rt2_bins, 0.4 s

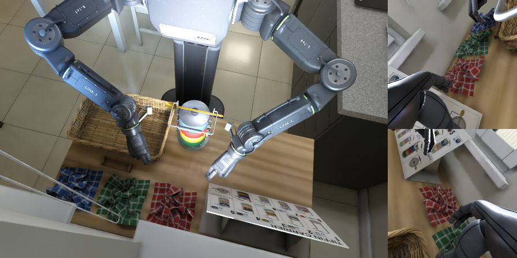R 500 -69 158, 0 0 -100, 82 57 0, 52, tips 12 7 104, 20 71 105, 6 72 105, -8 34 56, -18 33 50. L 496 206 157, 0 0 -100, -82 57 0, 81, tips 12 10 103, 20 -89 104, 5 -88 105, -8 -34 56, -18 -33 50. Base. Camera 784 140 1069, -42 -5 -91, -22 98 4

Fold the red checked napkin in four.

0 144 130 126 129 127 124 110 128 130 128 128 126 128 128 127 128 128 128 128 128 128 128 150 125 143 128 126 126 31 128 121 129 128 135 129 128 133 128 128 127 128 128 128 129 128 128 128
